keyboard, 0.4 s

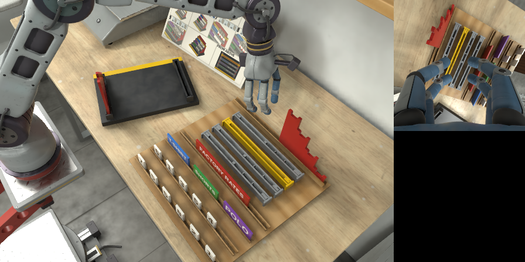R 169 663 582, 17 96 -24, -48 -13 -87, 30, tips 19 -23 147, 18 23 146, -18 23 146, -18 -23 147. Base. Camera 900, 0 80 60, 100 0 0

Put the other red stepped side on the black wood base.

> d62 f8 i2 e16 l5 x1
